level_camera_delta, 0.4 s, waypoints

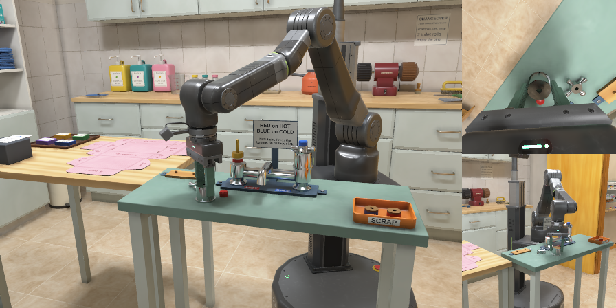R -71 323 849, 1 100 0, -46 1 89, 48. Camera 1175, -1 27 96, 100 3 0

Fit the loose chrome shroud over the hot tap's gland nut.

R501491501500500500485
